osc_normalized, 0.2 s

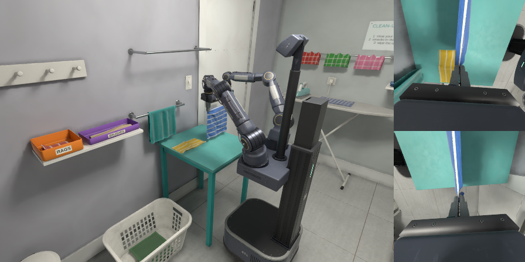R 559 -216 274, -1 1 -100, 100 1 -1, 2. L 560 8 275, 0 0 -100, -100 0 0, 2. Base. Camera -467 1231 796, 62 -67 -40, -73 -68 1

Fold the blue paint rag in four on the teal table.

[0.063, -0.093, -0.023, 0.000, 0.000, 0.000, 0.94, 0.059, -0.090, -0.018, 0.000, 0.000, 0.000, 0.95, 0.000, 0.000, 0.000]
